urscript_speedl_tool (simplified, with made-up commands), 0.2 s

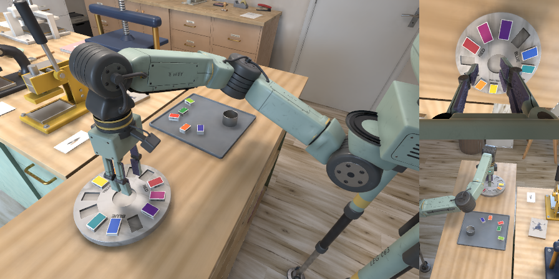R -156 397 332, 0 100 0, -37 0 -93, 44. Base. Camera 466, 4 64 76, 100 -5 0

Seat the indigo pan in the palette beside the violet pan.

speedl(in_tool([0.044, -0.243, 0.003, 0.01, -0.04, -0.34]), a=5)
rq_move(162)
set_base([0.000, 0.000, 0.00])
